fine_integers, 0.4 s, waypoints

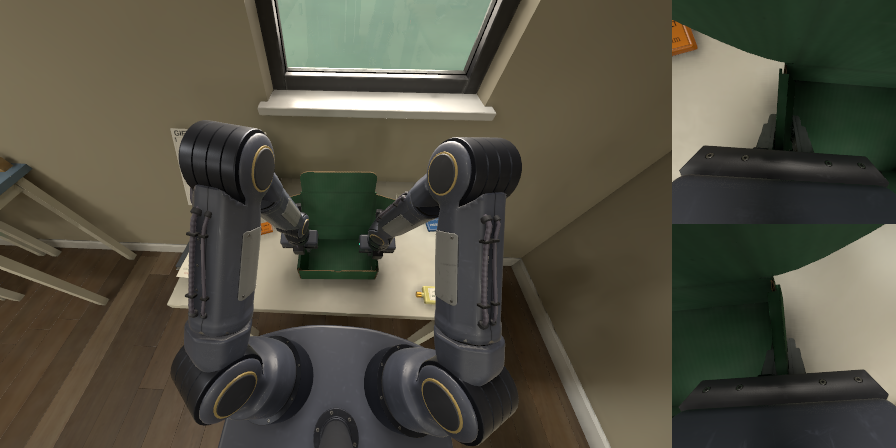R 453 -101 21, 21 1 -98, 5 -100 0, 9. L 442 140 45, 21 0 -98, 4 -100 1, 20. Base. Head 3 54. Camera 46 5 750, 58 4 -81, 6 -100 0
45266,-10054,2051,-31166,-750,-3293,915,44172,13989,4463,31175,644,3326,1999,0,0,0,609,9429

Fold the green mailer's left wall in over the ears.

45262,-10329,2062,-31195,-712,-3274,609,44140,14302,3748,31263,691,3292,710,-4,11,1,599,9427
